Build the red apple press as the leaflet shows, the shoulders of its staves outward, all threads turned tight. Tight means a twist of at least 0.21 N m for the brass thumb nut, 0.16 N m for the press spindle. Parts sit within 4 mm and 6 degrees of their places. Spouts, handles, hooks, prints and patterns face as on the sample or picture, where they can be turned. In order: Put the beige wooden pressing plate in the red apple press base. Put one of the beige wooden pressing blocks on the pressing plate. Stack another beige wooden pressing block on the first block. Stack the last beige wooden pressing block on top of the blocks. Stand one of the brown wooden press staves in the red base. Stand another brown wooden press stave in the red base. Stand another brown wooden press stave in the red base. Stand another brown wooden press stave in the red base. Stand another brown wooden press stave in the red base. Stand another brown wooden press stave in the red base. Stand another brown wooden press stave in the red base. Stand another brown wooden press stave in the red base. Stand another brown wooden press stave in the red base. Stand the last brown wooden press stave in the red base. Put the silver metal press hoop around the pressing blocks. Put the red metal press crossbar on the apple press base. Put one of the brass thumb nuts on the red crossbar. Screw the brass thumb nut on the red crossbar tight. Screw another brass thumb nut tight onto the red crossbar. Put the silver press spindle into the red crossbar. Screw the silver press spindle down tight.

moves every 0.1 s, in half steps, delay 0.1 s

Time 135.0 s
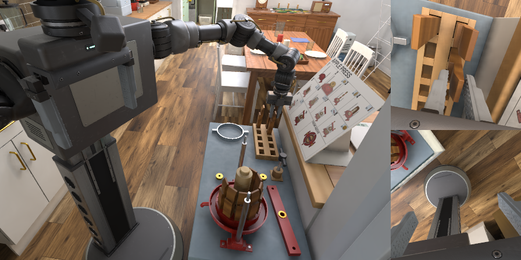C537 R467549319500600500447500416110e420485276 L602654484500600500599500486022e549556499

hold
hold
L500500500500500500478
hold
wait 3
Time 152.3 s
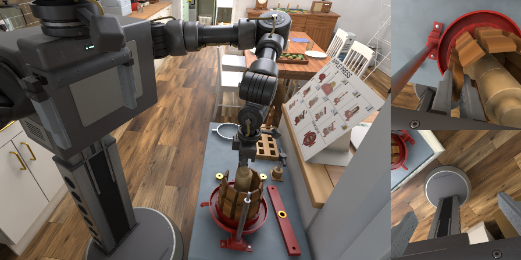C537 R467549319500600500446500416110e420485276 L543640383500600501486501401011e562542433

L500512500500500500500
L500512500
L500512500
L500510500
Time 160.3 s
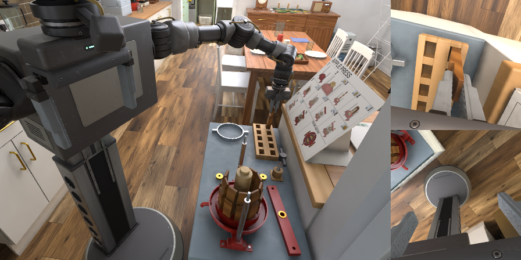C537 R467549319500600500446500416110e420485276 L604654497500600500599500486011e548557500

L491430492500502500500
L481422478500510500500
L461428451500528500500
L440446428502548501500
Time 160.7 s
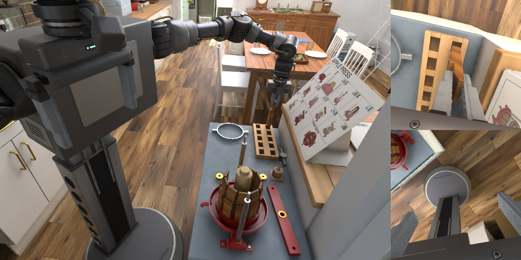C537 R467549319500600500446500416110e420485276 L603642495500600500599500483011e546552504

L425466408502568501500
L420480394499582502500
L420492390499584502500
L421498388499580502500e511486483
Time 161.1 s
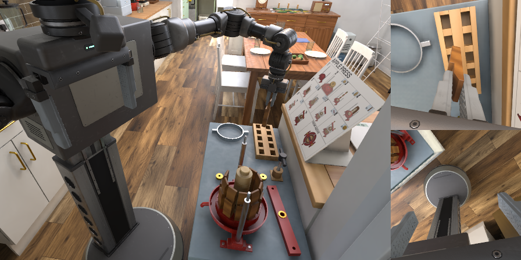C537 R466549319500600500446500416110e420485276 L590634479501600501583500444011e541549510

L422500387499564502500
L421498385499546502500
L419498389499524502500
L415496391499510502500e538480437
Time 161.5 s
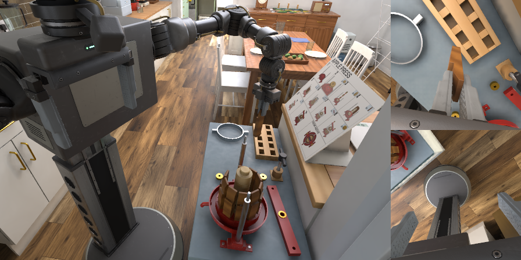C537 R467549319500600500446500416110e420485276 L575633456501600500551500414011e545547505

L410498395e541470422
L406496397e543470408
L406498397e544478400
L405498394e544484382
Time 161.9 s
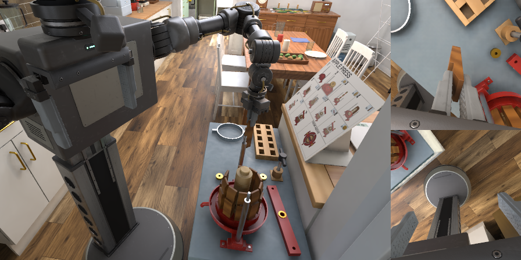C537 R467549319500600500446500416110e420485276 L558632436501600500547500412011e553542491

L411500393e540488367
L416500389e533488353
L428502386e521490345
L440504386
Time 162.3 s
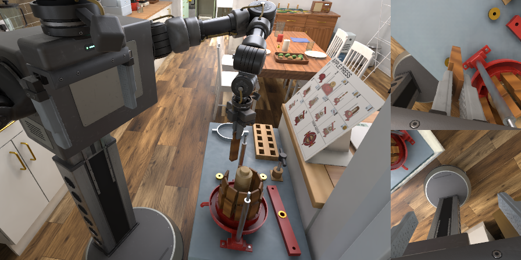C537 R467549319500600500446500416110e420485276 L541632414501600500547500412011e561539465

L458504394
L475504405499500502500
L491506428
L501508450
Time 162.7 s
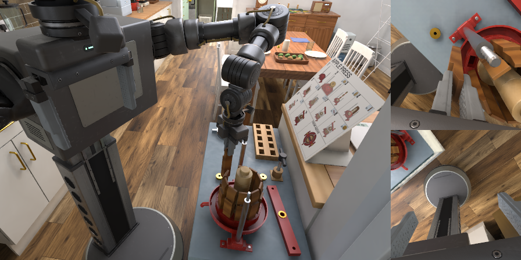C537 R466549319500600500446500416110e420485276 L532633393500600501547500412011e562539439

L502506475
hold
L500500500
hold
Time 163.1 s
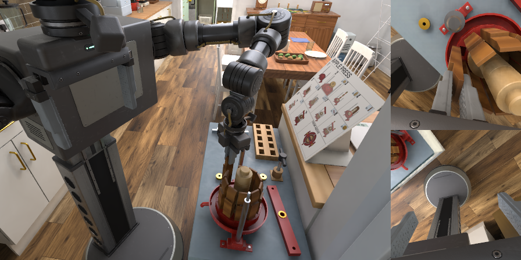C537 R467549319500600500446500416110e420485276 L532634386500600500547500412011e561540433

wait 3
L501500496
L504500491
L505500489
L505500489
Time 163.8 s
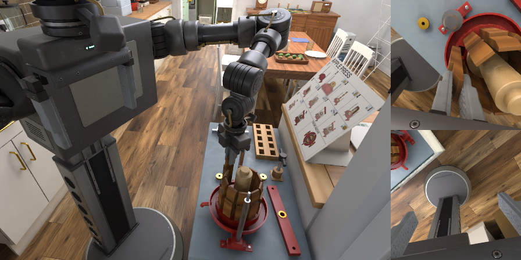C537 R466549319500600500446500416110e420485276 L533634385500600500547500412011e561540433

L505502489
L507502490
L507500490
L505502489
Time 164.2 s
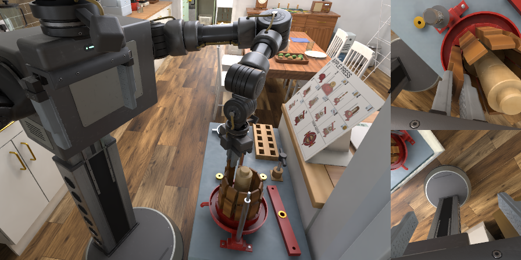C537 R467549319500600500446500416110e420485276 L534635383500600500547500412011e561541431

L502506494
L501510498
L500512500
L500512500
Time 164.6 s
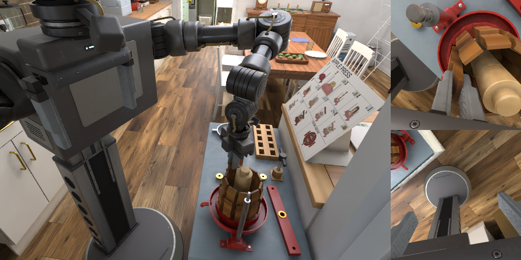C537 R466549319500600500446500416110e420485276 L535636382500600500547500412011e561542430

L499512502
L500512500
L500512500
L500512500
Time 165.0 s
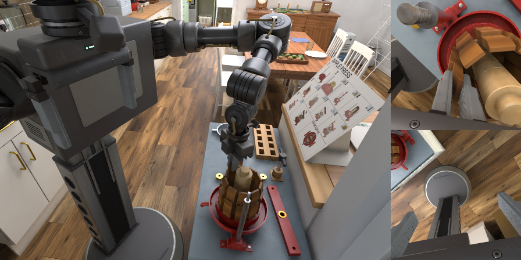C537 R466549319500600500446500416110e420485276 L535638382500600500547500412011e561544430

L500512500e499500494
L500512500e499500494
L500512500e499506497
L500512500
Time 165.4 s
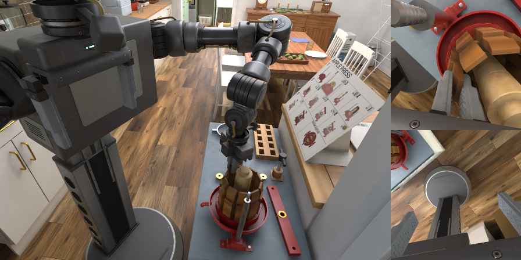C537 R467549319500600500446500416110e420485276 L535641382500600500547500412011e561544429

L500512500
L500510500
L500510500
L500506500
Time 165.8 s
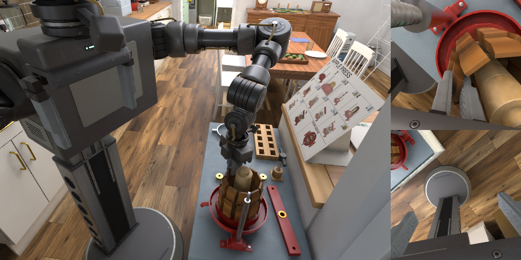C537 R467549319500600500446500416110e420486276 L535643382500600500547500412011e561547429

hold
hold
L500500500
hold
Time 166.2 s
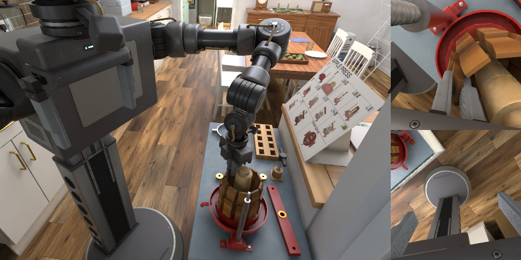C537 R466549319500600500446500416110e420486276 L535644382500600500547500412011e561547429

hold
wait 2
L500500500500500500511
hold
hold
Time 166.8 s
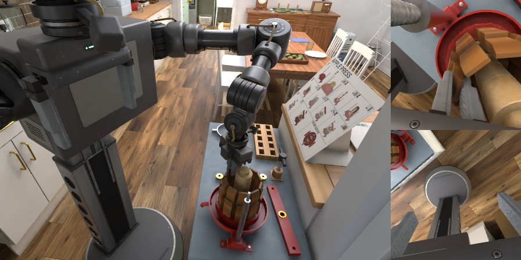C537 R466549319500600500446500416110e420486276 L535644382500600500547500412012e561547429

hold
hold
hold
hold
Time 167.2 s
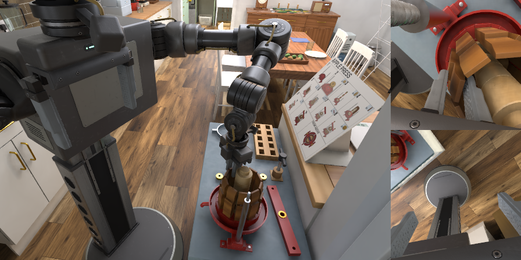C537 R466549319500600500446500416110e420486276 L535644382500600500547500412022e561547429

hold
L500480500
L499460502
L499440509500502500500
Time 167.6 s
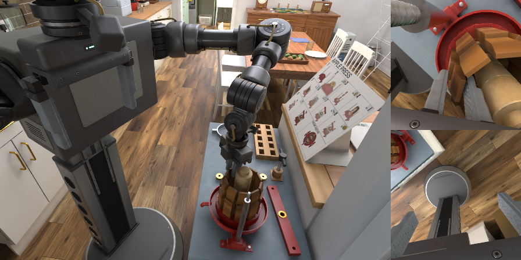C537 R467549319500600500446500416110e420486276 L535643382500600500547500412022e561546429

L498436525502506501500
L502444554500514500500
L502462586500522500500
L507484614500530500500e504486607
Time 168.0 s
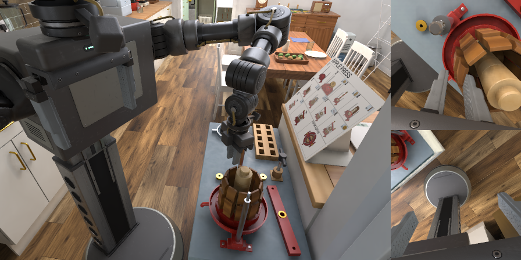C537 R466549319500600500446500416110e420486276 L534631387500600500543500410022e561538436

L510502628502536501500e501500622
L516518629500538500500e496518638
L523528627500540500500e487532646
L534538620500540500500
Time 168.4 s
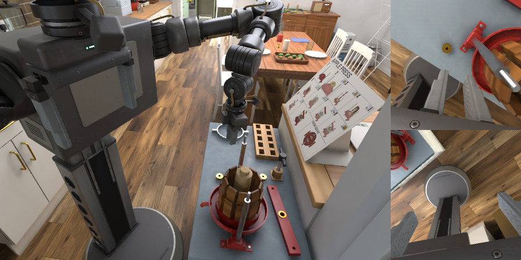C537 R467549319500600500447500415110e420486276 L536630410500600500521500402022e561537460

L543544614503536499500
L552554608503528499500
L560558604501520498500
L563562599
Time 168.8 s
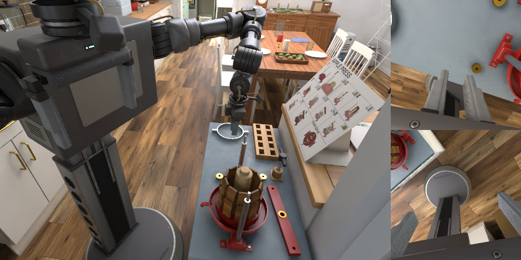C537 R466549319500600500446500416110e420485276 L544639433500600500497500400022e555546487

L563564596
L564564597500502500500e457526567
L562564598
L559560598
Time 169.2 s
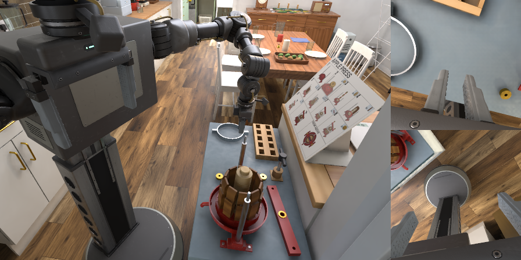C537 R466549319500600500446500416110e420485276 L556652454499600500493500400022e545554505

L554560602
L551558603
L546558599
L538554589
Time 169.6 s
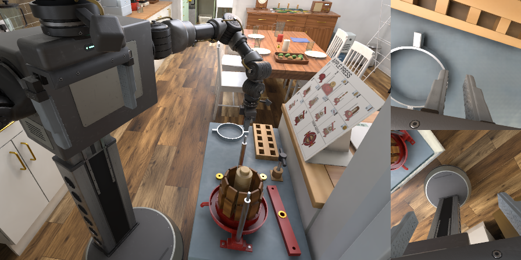C537 R467549319500600500446500416110e420485276 L567664474499600500492500400022e538558513

L531550572e491522506
L520546545
L509540523501500498500
L502524504
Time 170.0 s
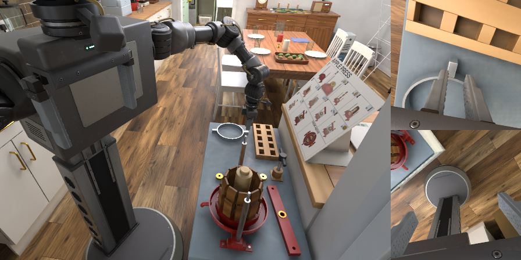C537 R467549319500600500446500416110e420486277 L573674489499600500492500400022e537562514

hold
hold
hold
hold
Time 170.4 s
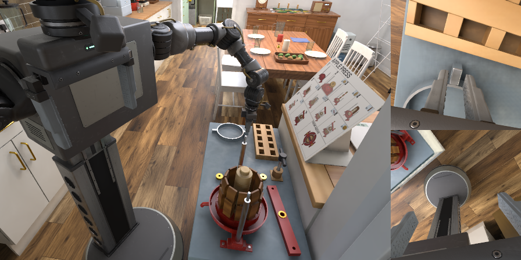C537 R467549319500600500446500416110e420486277 L573678490500600500492500400022e538563513

L501500498500500500510
hold
hold
hold
hold
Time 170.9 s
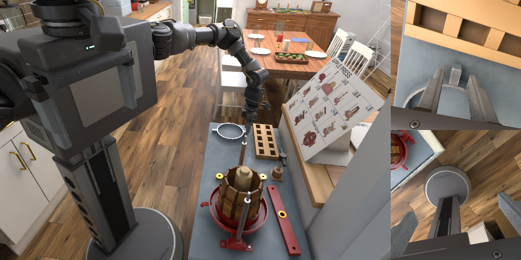C537 R466549319500600500446500416110e420486277 L573678489500600500492500400032e538563513

hold
L497514501
L497528501
L496536499
L497530501
L497518501
